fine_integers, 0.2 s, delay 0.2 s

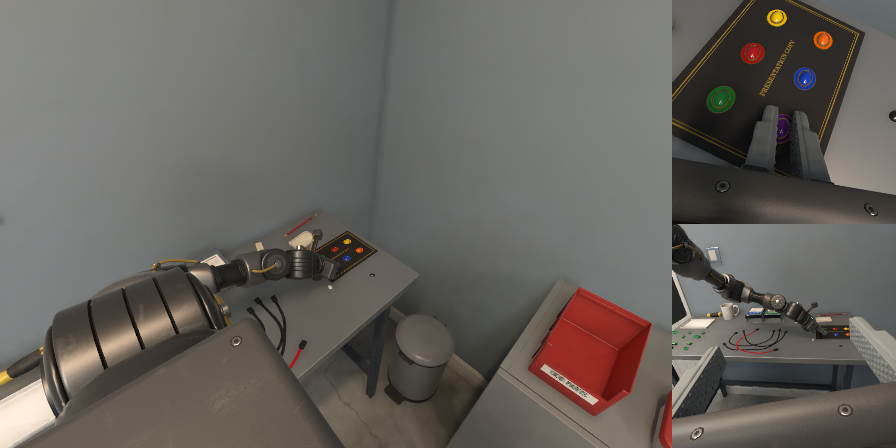R 481 -114 413, -20 98 -7, 97 21 15, 110. L 523 601 20, 72 24 -65, 32 -95 0, 13. Camera 104 67 710, 50 61 -61, 78 -63 0
48148,-11403,41257,-10134,-14547,-11392,11000,52340,60096,2021,-27000,-4485,-12439,1282

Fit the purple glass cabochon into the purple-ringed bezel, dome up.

48172,-11408,41263,-10134,-14546,-11394,11000,52303,60036,1978,-27004,-4483,-12436,2182
